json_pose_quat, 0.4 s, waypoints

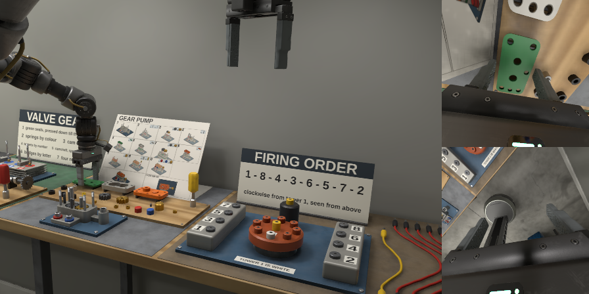R 500 -389 486, 0 0 -100, 0 -100 0, 110. L 519 530 26, 0 0 -100, -87 -49 0, 70. Camera 36 -891 484, 60 77 -22, 79 -61 3
{"right": {"position": [0.500, -0.389, 0.486], "rotation": [0.000, -1.000, 0.000, 0.000], "gripper": 0.110}, "left": {"position": [0.519, 0.530, 0.026], "rotation": [0.002, 0.862, -0.507, -0.001], "gripper": 0.070}}

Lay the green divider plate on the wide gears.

{"right": {"position": [0.499, -0.389, 0.486]}, "left": {"position": [0.519, 0.531, 0.024], "rotation": [0.001, 0.862, -0.506, -0.001], "gripper": 0.030}}
